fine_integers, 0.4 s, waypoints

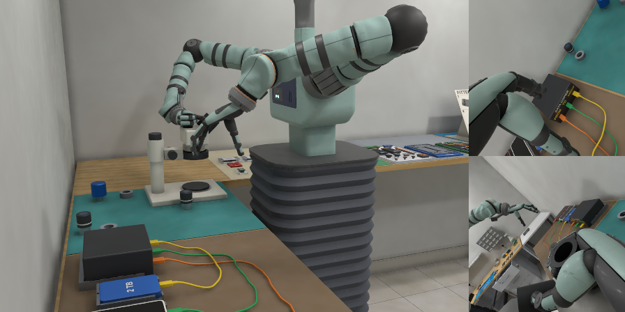R 329 -93 262, -74 67 -2, 66 73 -18, 3, tips 2 11 102, 14 28 68, 4 25 63. L 396 362 254, 1 0 -100, -94 34 -1, 81, tips 13 10 103, 18 -89 104, 3 -90 105. Base. Camera 644 1276 464, -29 -93 -23, -95 30 -1
32927,-9283,26233,-7098,-14388,-4319,337,247,1053,10243,1423,2772,6758,366,2527,6317,39555,36213,25444,-18030,25694,-90,8060,1270,1030,10332,1783,-8902,10426,344,-8951,10525,0,0,0

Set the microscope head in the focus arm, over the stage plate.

32829,-9298,25974,-7231,-14311,-4165,438,322,1098,10244,1451,2775,6581,451,2700,5678,39521,36223,25459,-18029,25690,-100,8060,1270,1030,10332,1783,-8902,10427,344,-8951,10525,-3,-5,0
